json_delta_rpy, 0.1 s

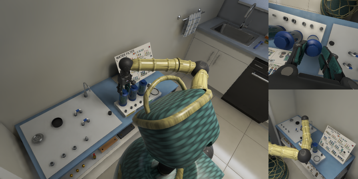R 628 -141 189, 0 0 -100, -18 98 0, 49. Camera -1 203 986, 56 -39 -73, -46 -88 11

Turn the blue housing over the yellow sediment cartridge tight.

{"arm": {"position": {"x": 0.5, "y": 0.0, "z": -0.9}, "rotation": {"roll": 0.1, "pitch": 0.0, "yaw": 11.2}}}
